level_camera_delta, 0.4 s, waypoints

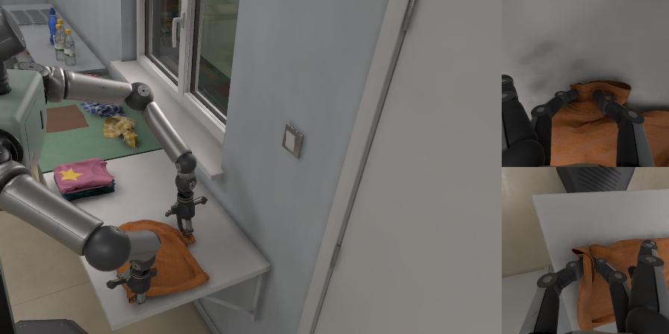R -218 1255 1075, -14 97 22, -51 -26 82, 0, tips 0 -4 142, 23 87 141, 0 8 150, -23 78 145. L -102 1270 1423, 1 100 -1, 53 -2 -85, 21, tips 0 21 145, 23 -102 130, 0 -18 146, -23 -103 129. Base. Camera 2049, 7 55 83, 99 -12 0

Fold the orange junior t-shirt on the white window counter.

R500500500500500500501t500520488i500502499m500457467 L499503499500500500487t500493500i500499500m500506500r500499500 B500500500
